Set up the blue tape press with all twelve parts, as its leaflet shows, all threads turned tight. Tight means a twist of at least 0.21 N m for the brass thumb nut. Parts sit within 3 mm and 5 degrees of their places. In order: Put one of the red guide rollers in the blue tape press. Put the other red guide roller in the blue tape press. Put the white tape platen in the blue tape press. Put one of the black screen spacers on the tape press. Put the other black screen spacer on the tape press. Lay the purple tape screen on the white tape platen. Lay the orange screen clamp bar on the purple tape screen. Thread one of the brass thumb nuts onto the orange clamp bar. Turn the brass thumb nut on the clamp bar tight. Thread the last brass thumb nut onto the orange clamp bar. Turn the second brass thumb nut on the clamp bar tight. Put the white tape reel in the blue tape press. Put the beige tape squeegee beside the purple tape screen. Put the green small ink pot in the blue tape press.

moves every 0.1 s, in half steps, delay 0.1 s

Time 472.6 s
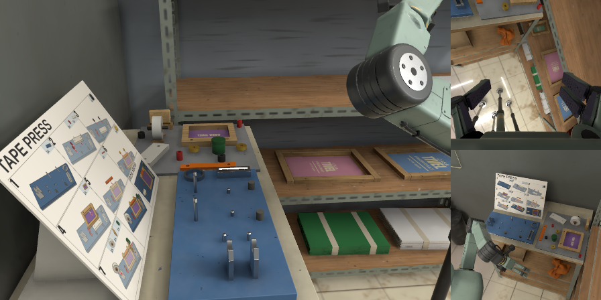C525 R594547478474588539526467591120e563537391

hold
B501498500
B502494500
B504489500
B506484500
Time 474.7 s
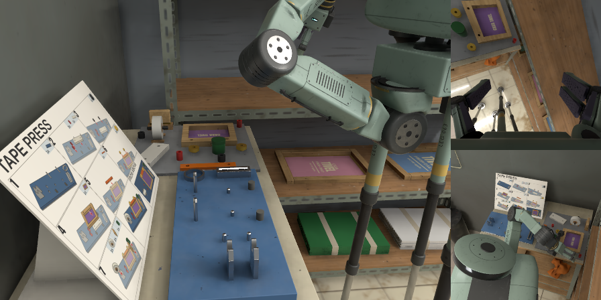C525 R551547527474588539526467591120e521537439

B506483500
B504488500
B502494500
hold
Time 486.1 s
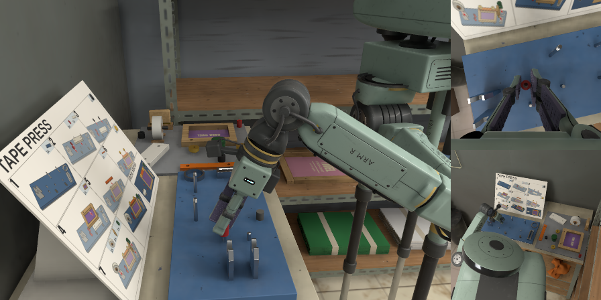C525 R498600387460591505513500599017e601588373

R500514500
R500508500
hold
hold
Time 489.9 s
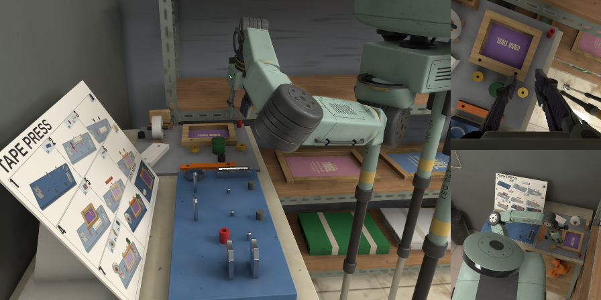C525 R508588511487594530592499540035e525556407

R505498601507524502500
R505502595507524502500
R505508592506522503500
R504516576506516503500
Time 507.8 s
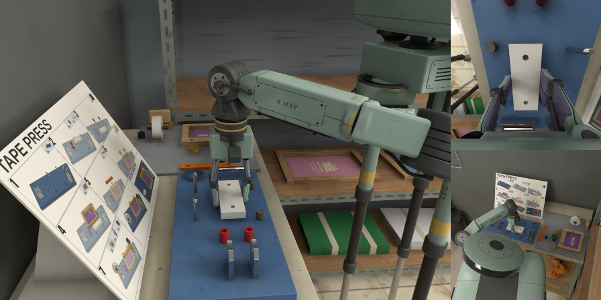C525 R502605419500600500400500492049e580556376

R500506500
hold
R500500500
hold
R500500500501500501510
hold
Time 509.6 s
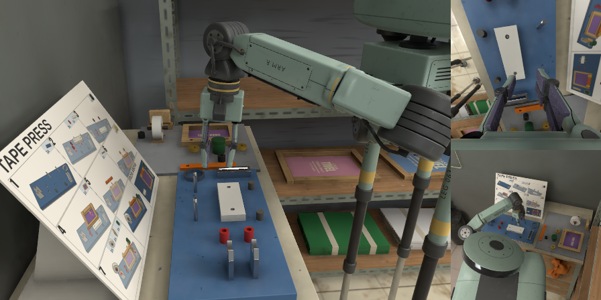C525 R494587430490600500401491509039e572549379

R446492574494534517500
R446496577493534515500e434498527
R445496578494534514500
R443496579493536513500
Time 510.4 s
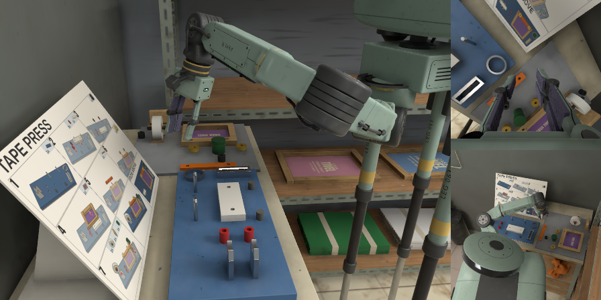C525 R469585465473596499423479560039e543545395

R445500581490534504500
R442500581489536505500e436502569
R440502582489536505500e439508572
R442504581490536507500
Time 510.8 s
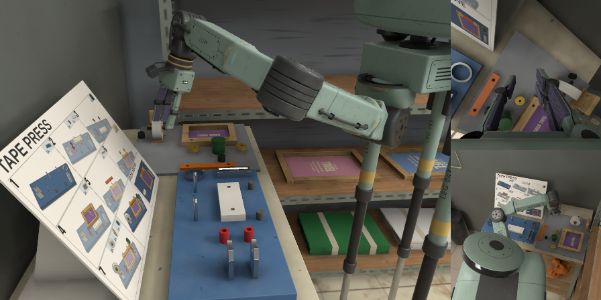C525 R456585484470595499443483580039e528544410

R442504581489536508500
R442504581489534508500
R443506579487534510500
R443512579487534510500
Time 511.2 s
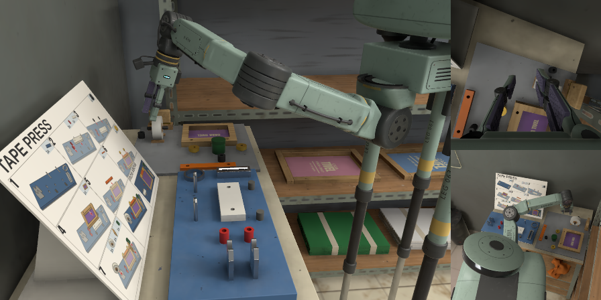C525 R444585502465594499467489594039e517545427

R445516578487532510500
R451528567487528510500
R458540557489524508500
R471548536493516507500
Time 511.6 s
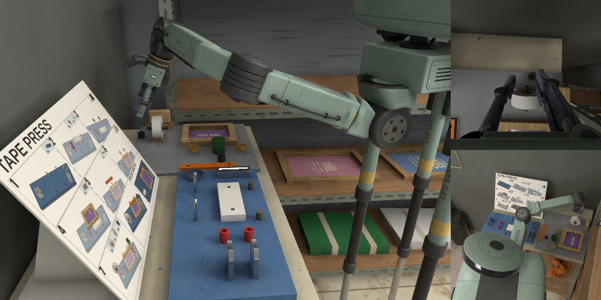C525 R433590518460592498489498599039e510548445

R484548518497510506500
R493538504
R500524500
R501514499
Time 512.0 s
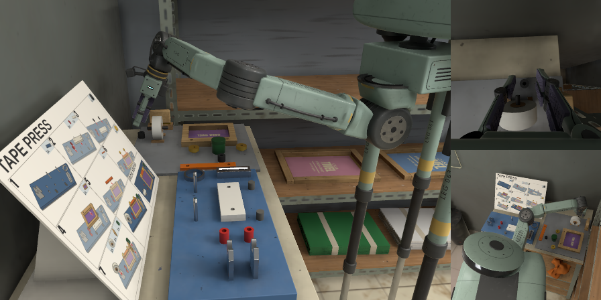C525 R430599522457590498496500600039e508553449

R499506499
R499502499
hold
hold
R500508497
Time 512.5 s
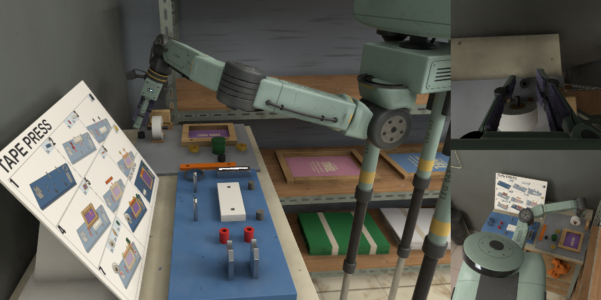C525 R430600522457590499496500600039e508553449

R502518496499500499500
R502526496
R501530499
R500526500
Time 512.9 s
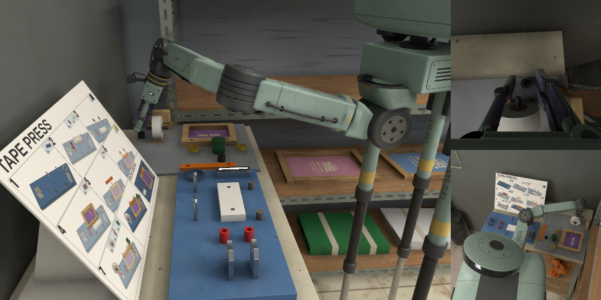C525 R430604521458591498496500600039e507555448

R500516500
R500506500
hold
R500500500500500500471
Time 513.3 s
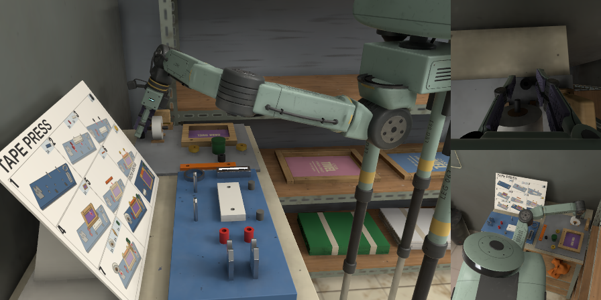C525 R430608521457590498496500600039e507556447

hold
hold
hold
hold
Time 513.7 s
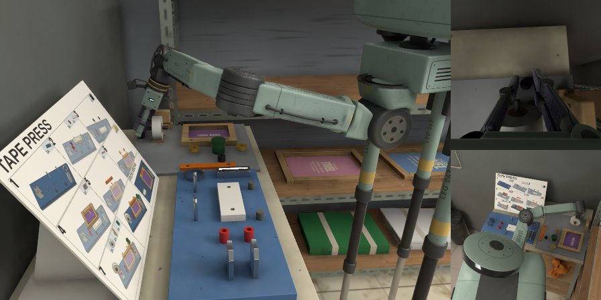C525 R430608521457590498496500600022e507556447

hold
hold
hold
R500488500
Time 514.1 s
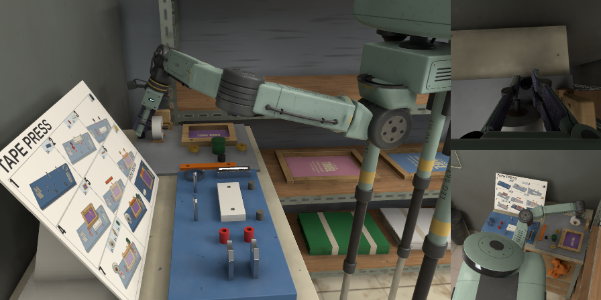C525 R430608521457590498496500600021e507556447

R500474500
R500458500
R501448499
R506444492500498500500
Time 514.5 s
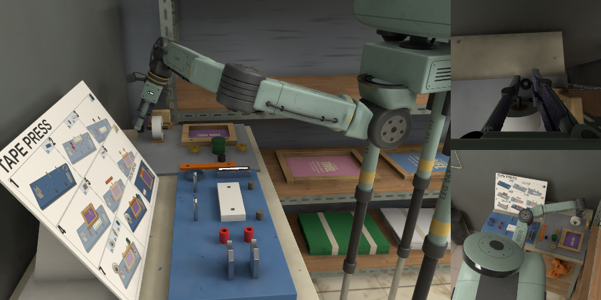C525 R430601521457590498496500600021e507554448

R509444478
R516452459500496500500
R528460440499492499500
R536474424500492497500e520498431
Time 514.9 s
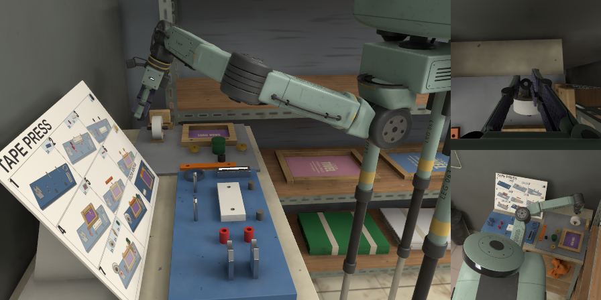C525 R433589514457590497493500600021e510548444

R540482415500490497500e520516420
R542490408500488497500e529510417
R546492403499488499500
R546494403499490499500
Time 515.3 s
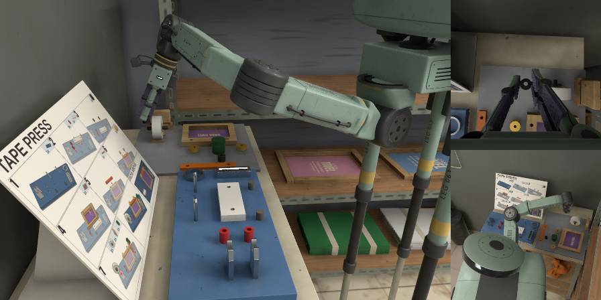C525 R442586495458591494486500599021e516548427

R546494401500488497500
R544496402500488497500
R544496405500490497500
R546494401499490499500
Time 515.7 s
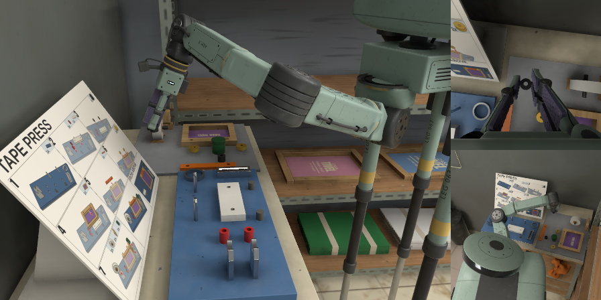C525 R452584474459591490478500597021e527547410

R546494401499488499500e564508433
R546494403501488499500
R546496401501488499500
R546496403499488499500
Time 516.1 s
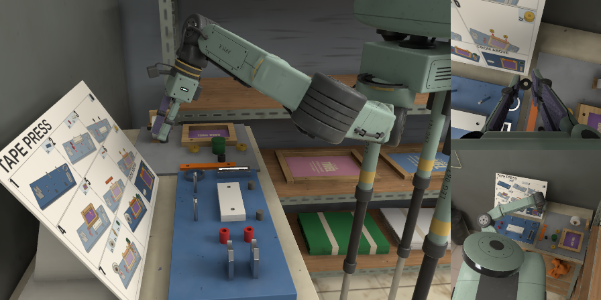C525 R462582452460591488470500595021e542548394

R546494403499488499500
R544494402499490499500e583500459
R544494405500490500500
R546494403500488500500
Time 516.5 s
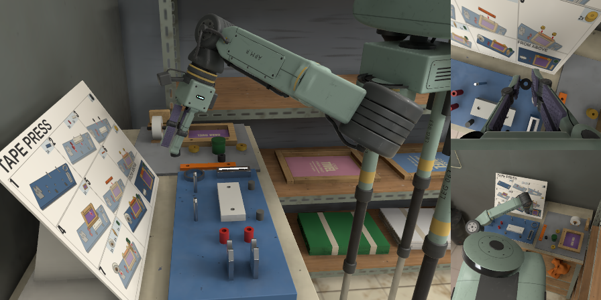C525 R472581431461591484462500593021e559550384

R543496406499488499500
R540502415499490499500
R536508422499492501500
R527518444499494501500
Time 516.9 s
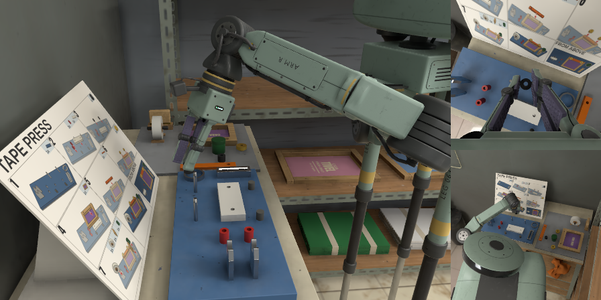C525 R482581411462591481455500589021e576553377

R518526464
R509524480499496499500
R503520494
R500512500500500500500
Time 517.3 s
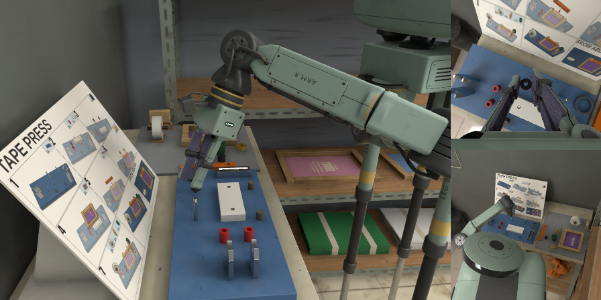C525 R485586404463590479452501588021e584557375

R500506500
R500502500
hold
hold
hold
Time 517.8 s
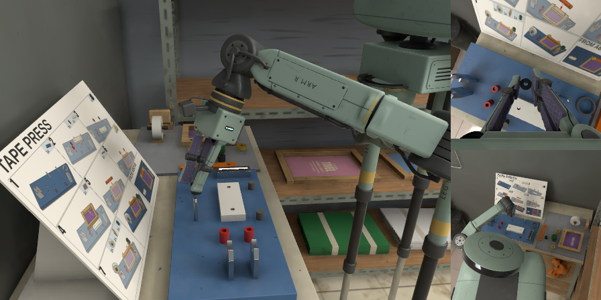C525 R485587404463590479452500588021e584558375

R497504500
R496510498
R496514498501500501500
R497516500
R499518499
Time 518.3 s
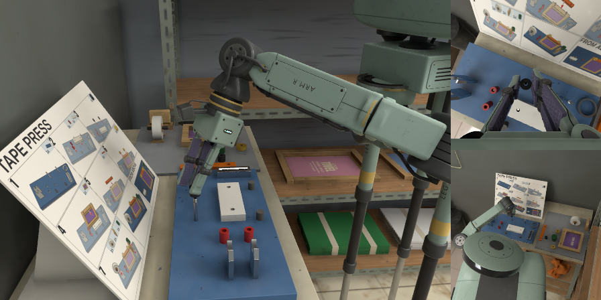C525 R484589404462590480452500588021e584559375

R500518500
R500518500
R500514500
R500508500
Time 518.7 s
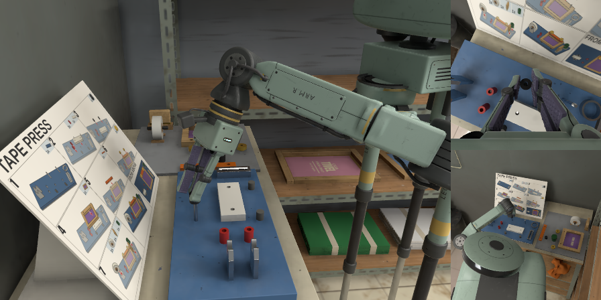C525 R484593403462590480452500588021e584561374

hold
hold
R499506499
R499504499
hold
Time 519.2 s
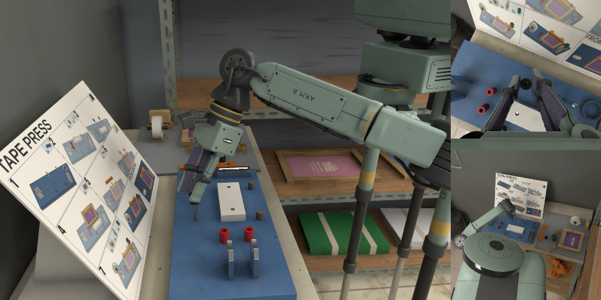C525 R484593403462590480452500588021e584561374

R500504497
hold
R503504497
R503504500
R503502503
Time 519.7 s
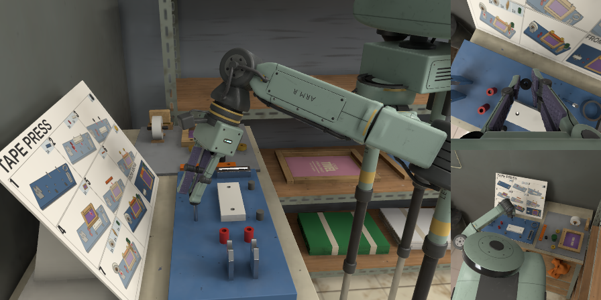C525 R484593403462590480452499588021e585561374

R500500503
R498500504
R497498503
R496498501
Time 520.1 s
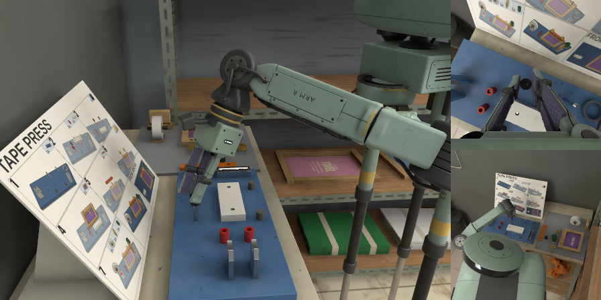C525 R484594404462590480452500588021e584561374

R496500498
hold
R499502499
R500504500
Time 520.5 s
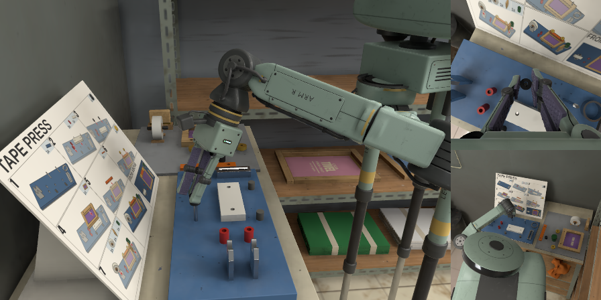C525 R484594403463590480452500588021e584561374

hold
R500502500
hold
hold
R500510500
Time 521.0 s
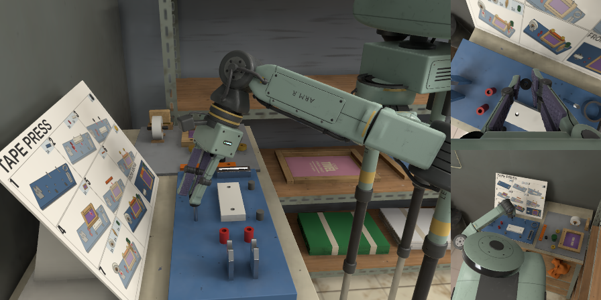C525 R484594403462590480452500588021e584561374

R500522500
R500536500
R500542500
R500536500
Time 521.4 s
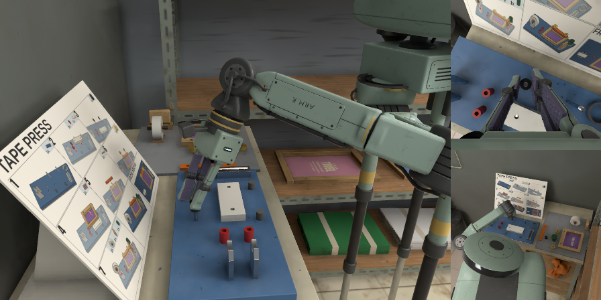C525 R484598403462590480452500588021e585563373

R500522500
R500510500
hold
hold
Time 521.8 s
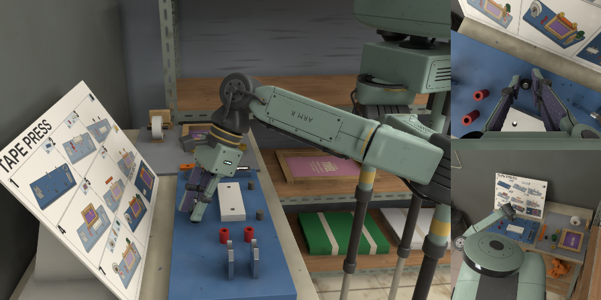C525 R484604403462590480452500588021e585566373

R500502500500500500511
hold
R500500500
hold
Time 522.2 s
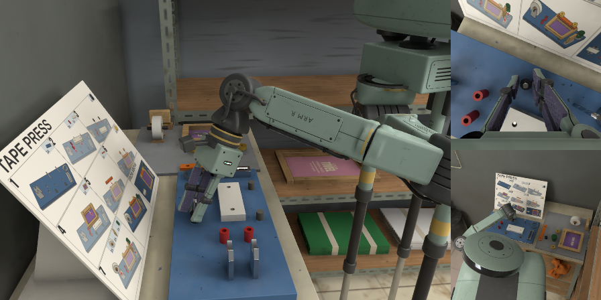C525 R484604403462590480452500588029e585566373

R500492500
R500482500
R500464500500500500507
R500444500e493480504
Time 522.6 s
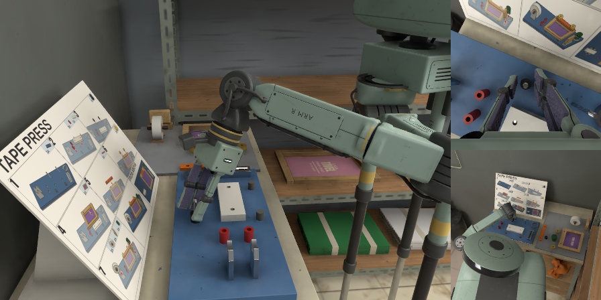C525 R484602403462590480452500588032e585565373

R503436514500508497500
R504440535499520493500
R506454552499526493500
R510474560500530492500
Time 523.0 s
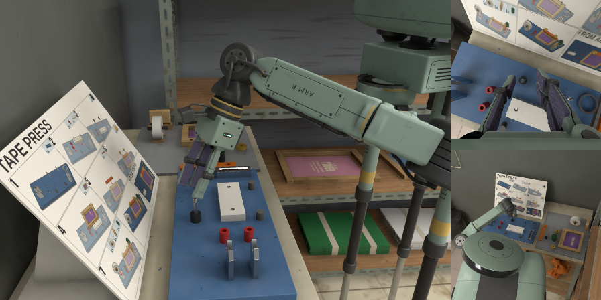C525 R485589407463591482459501591039e582559375

R509486561500534492500
R509492564500536492500
R509496564500536492500
R509496564502536493500
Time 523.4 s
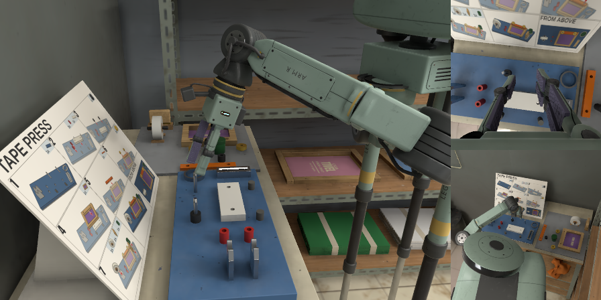C525 R487585420465593491483503598039e578557376

R509496564500534494500
R510498562502534496500
R510500562502536496500
R509500564503536497500
